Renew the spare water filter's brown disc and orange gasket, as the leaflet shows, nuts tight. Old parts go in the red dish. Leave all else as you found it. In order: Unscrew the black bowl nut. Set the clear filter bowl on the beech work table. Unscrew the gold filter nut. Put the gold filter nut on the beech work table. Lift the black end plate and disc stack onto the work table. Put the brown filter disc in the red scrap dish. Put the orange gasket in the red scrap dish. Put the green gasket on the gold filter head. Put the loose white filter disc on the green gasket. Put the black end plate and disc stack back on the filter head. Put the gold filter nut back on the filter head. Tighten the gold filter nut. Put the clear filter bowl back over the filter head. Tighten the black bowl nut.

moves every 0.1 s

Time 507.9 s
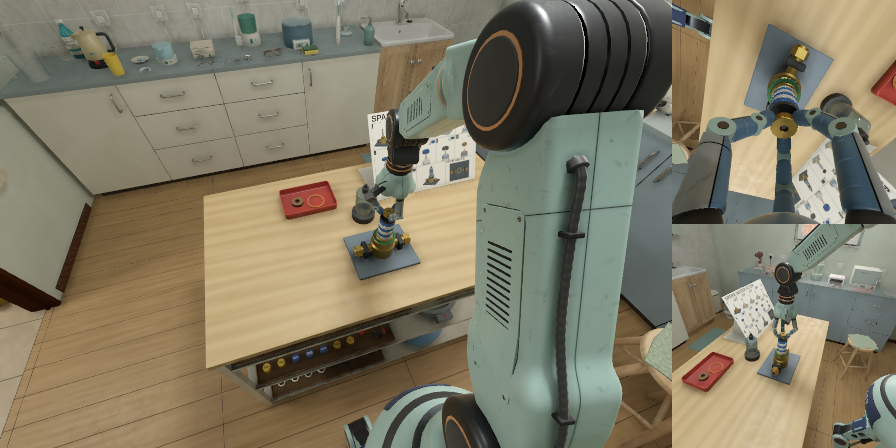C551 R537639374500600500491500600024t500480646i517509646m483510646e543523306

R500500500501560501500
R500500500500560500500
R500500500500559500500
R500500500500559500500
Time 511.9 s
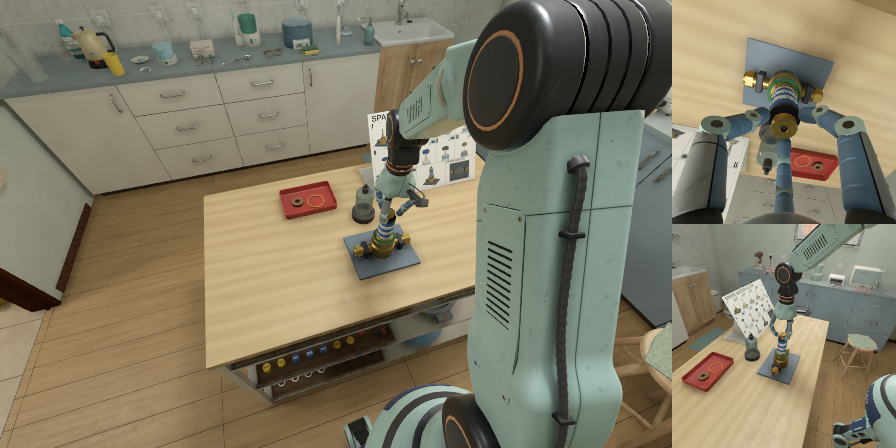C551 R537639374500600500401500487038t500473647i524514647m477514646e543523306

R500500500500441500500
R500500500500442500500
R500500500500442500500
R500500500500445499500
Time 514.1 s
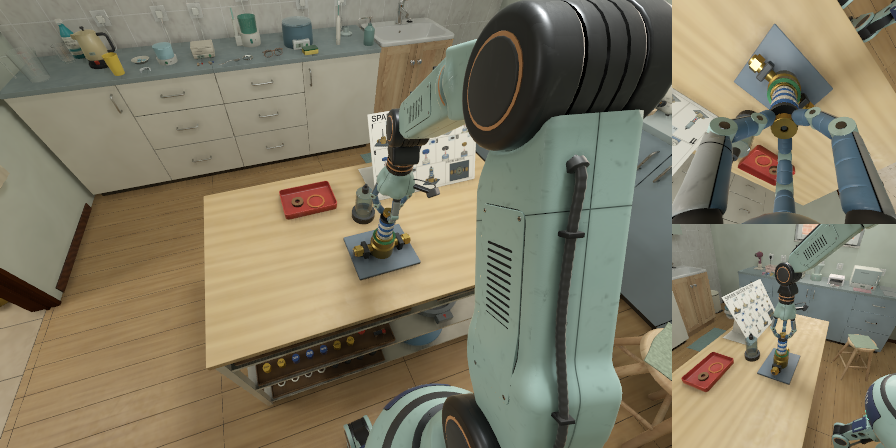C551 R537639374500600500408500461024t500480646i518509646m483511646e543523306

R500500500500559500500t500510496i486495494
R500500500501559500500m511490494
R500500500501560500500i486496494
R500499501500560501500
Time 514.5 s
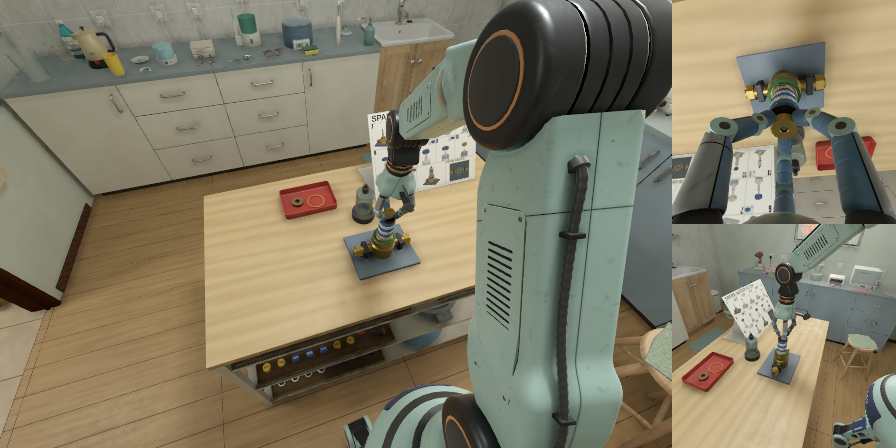C551 R537639374500600500412500548023t500481646i517509646m483511646e543523306

R500499501500558501500
R500500501500559500500
R500500501500559500500
R501499501500560501500
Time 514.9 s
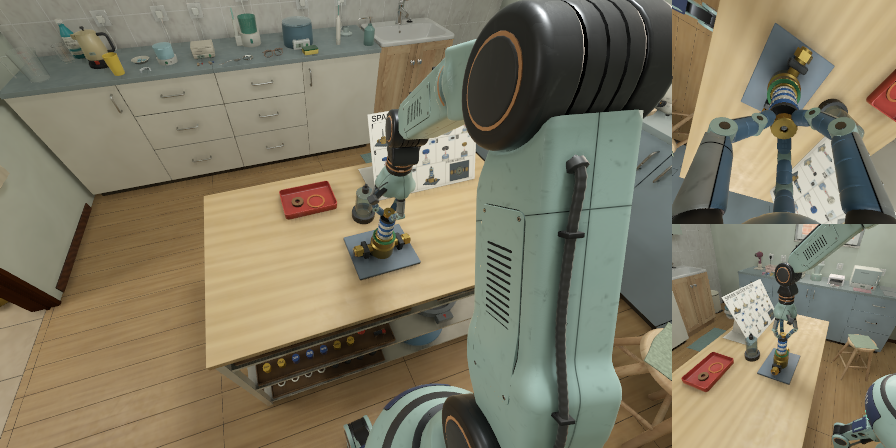C551 R537639374500600500481500598023t500480646i517509646m483510646e543523306

R501499500500559501500
R501500500500560500500
R501500500500559500500
R501499500500559500500
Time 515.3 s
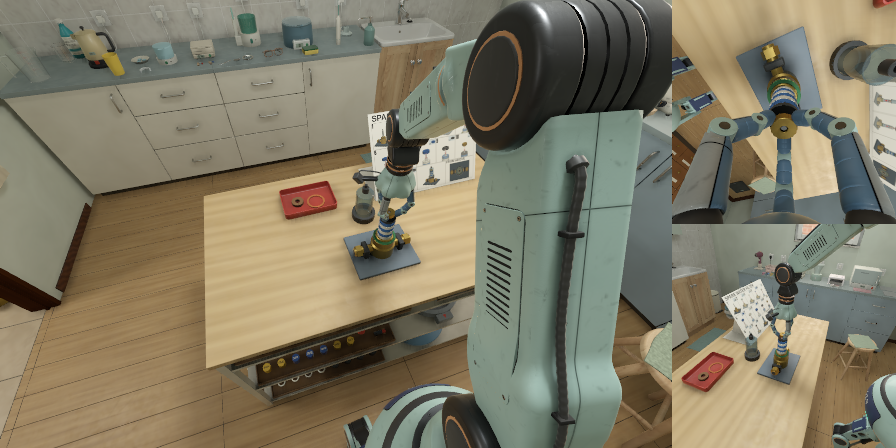C551 R537640374500600500565501576023t500480646i517509646m483510646e543523306

R501499500500559500500
R501499500500559500500i486497494
R501499499500559500500
R501499499500559500500
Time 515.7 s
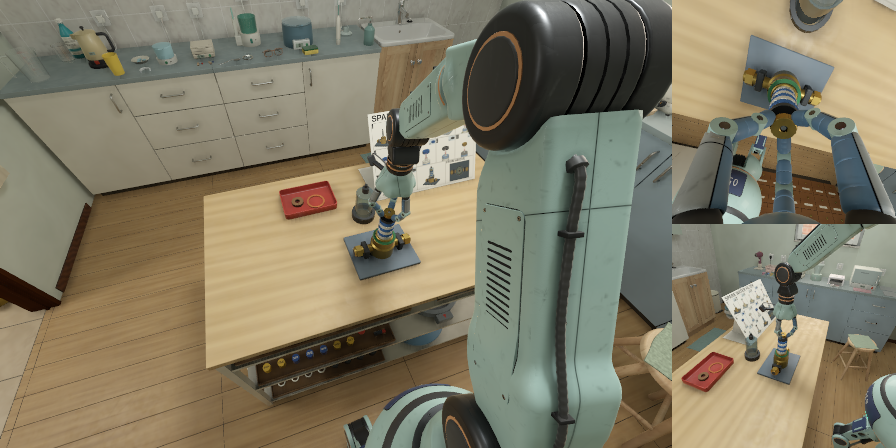C551 R537640374500600499600500498023t500480646i517509646m483510646e543523306

R500499499500560500500
R500499499500559500500
R500499499500555500500
R500499499500535500500
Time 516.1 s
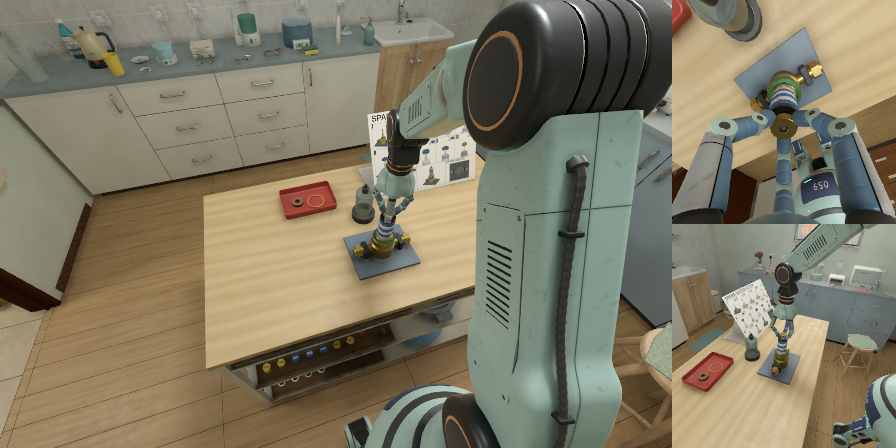C551 R537640374499600500563500422023t500480646i516509646m482510646e543523306

hold
hold
hold
R500499499500499500500t500505498i493499498m506495497
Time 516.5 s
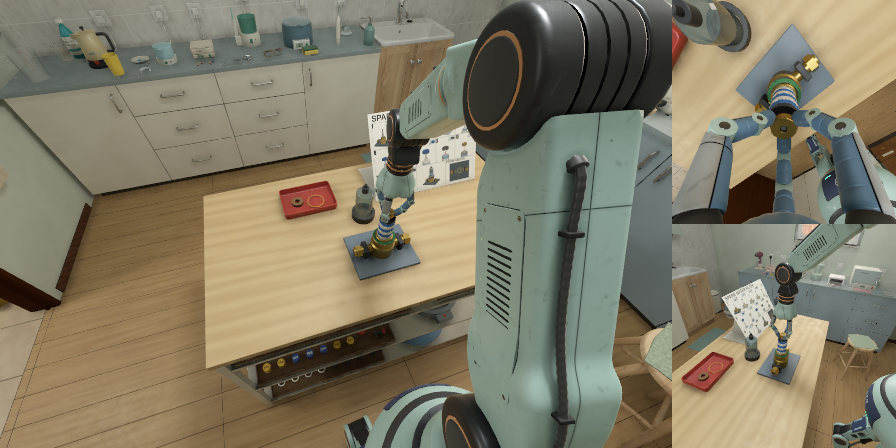C551 R537640374500600500554500416023t500480646i516509646m482510646e543523306

R500499499500498500500t500501500i499500500m501500500
R500499499500496500500t500498500i502501500m498501500
R500500499500490500500t500496500i503502500m496502500
R500500499500471500500t500494500i505503500m495503500
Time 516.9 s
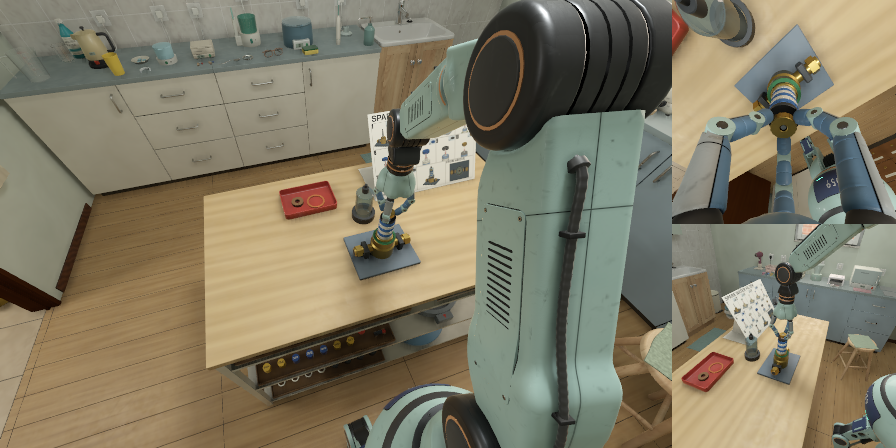C551 R537639374499600500565500424030t500477647i519511646m480511646e543523306

R500500500500452500500t500494499i505503500
R500500501500444500500t500497499
R500500500500443500500t500499500
R500500500500442500500
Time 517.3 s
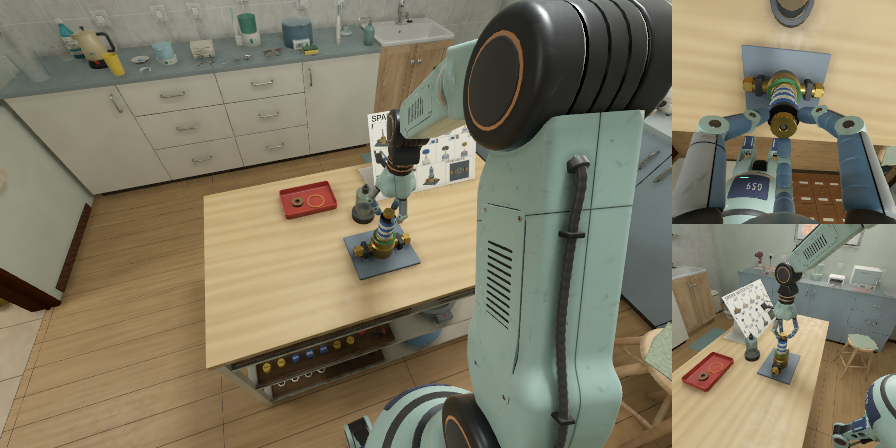C551 R537639374500600500600500497038t500472646i523513646m476514647e543523306

R500500500500441500500
R500500500500441500500
R500500500500441500500
R500500500500441500500
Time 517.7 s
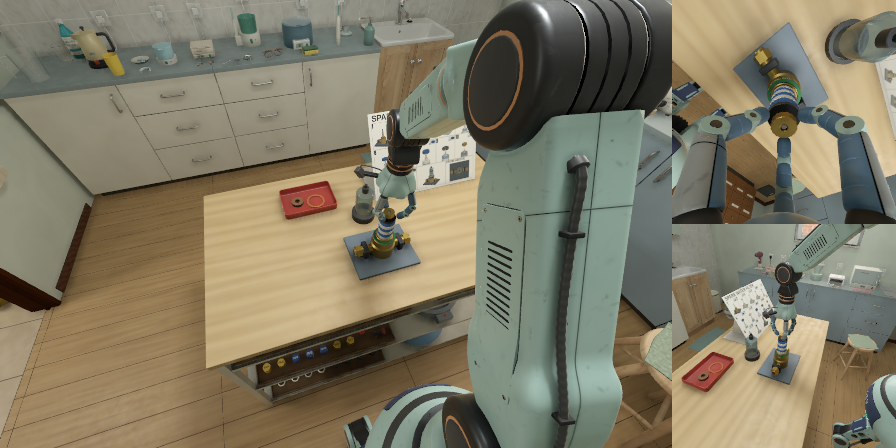C551 R537639374500600500566501575039t500472647i523513646m476514647e543523306

R500500500500441500500
R500500500500441500500
R500500500500442500500
R500500500500442500500
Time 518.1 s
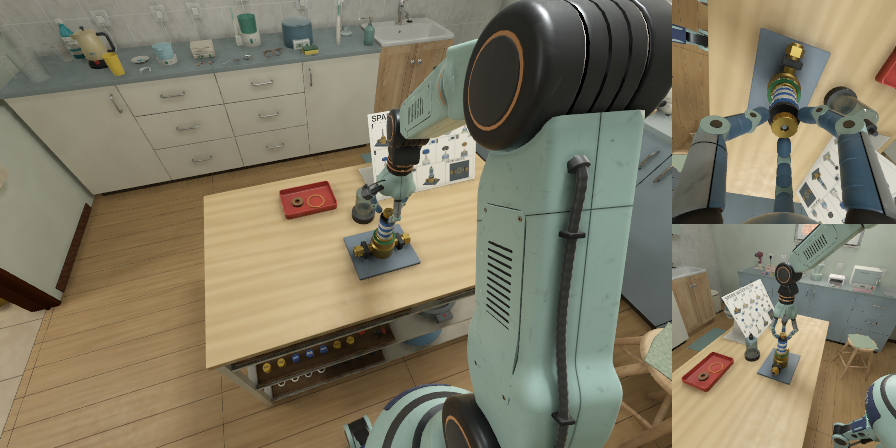C551 R537639374499600500484500599039t500472647i523513646m476514647e543523306

R500500500500443500500
R500500500500441499500
R500500500500442499500
R500500500500441500500
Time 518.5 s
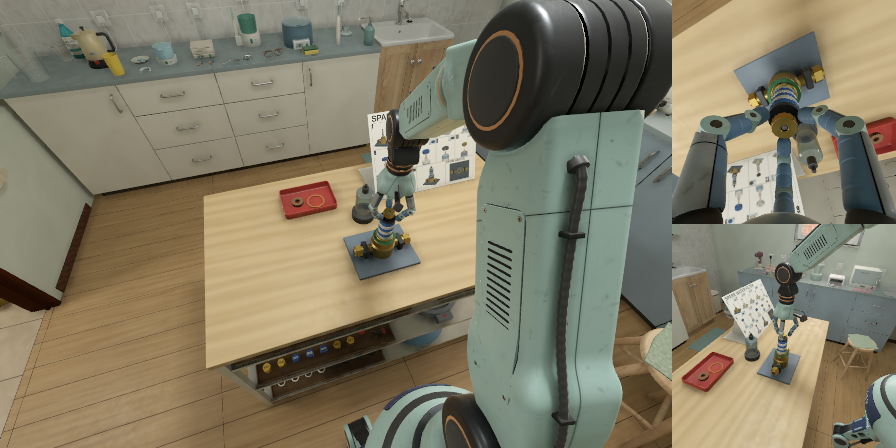C551 R537639374500600500414500551039t500472647i523513646m476514647e543523306

R500500500500442500500
R500500500500441500500
R499500500500441500500
R500500500500442500500
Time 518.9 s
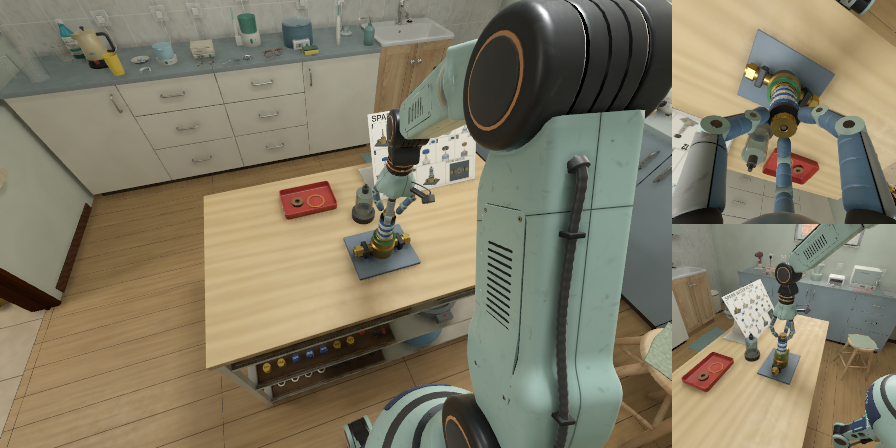C551 R537639374499600500406499466039t500472647i523513646m476514647e543523306

R500500500500441500500
R500500500500441499500
R500500500500445499500
R500500500500467500500
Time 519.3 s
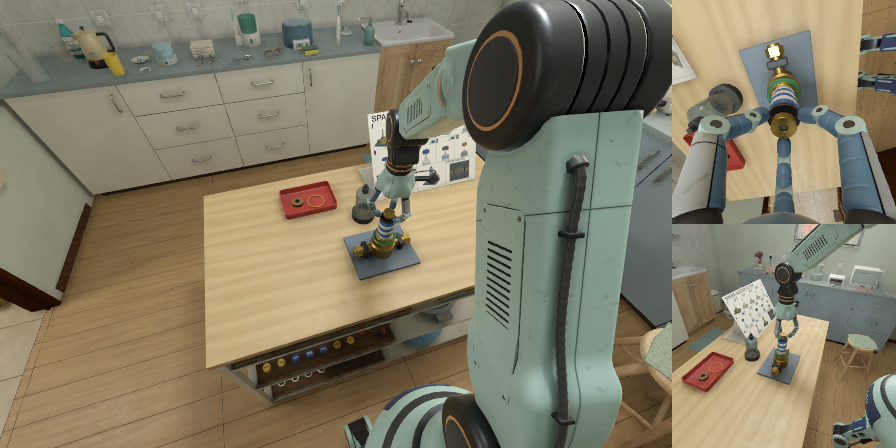C551 R537639374500600499460500408039t500472647i523513646m476514647e543523306

R500500500500488500500
hold
hold
Rt500512500i490495501m510494500
Rt500504499i497499499m504498499
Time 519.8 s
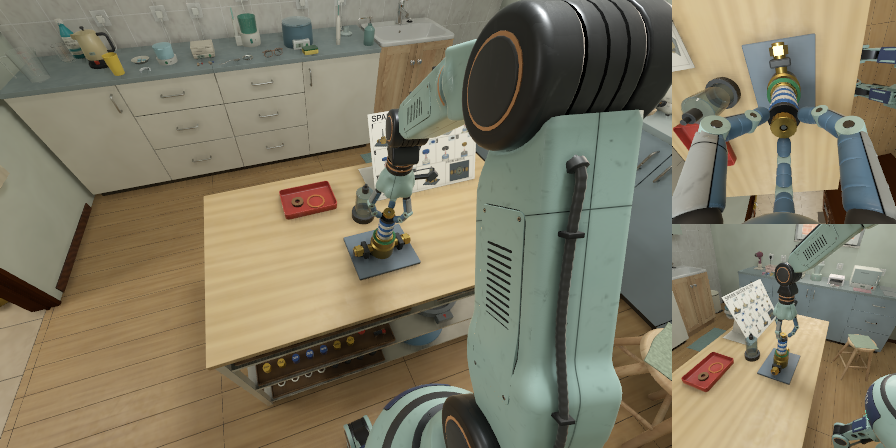C551 R537639374500600500464500407035t500474647i522513646m478513647e543523306

Rt500504500i497499500m503498500
Rt500501500i499499500m505497500
Rt500506498i494496498m506497498
Rt500510496i489493495m511494495
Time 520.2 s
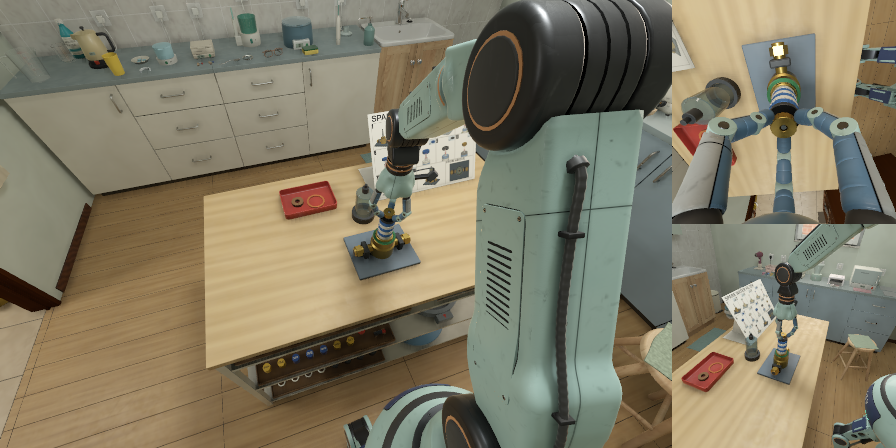C551 R537639374500600500464500407025t500479647i518510646m483510647e543523306

Rt500511495i487493494m512493493
Rt500508497i490495496m509494495
R500499500500513500500
R500499500500537501500
R500500500501553501500
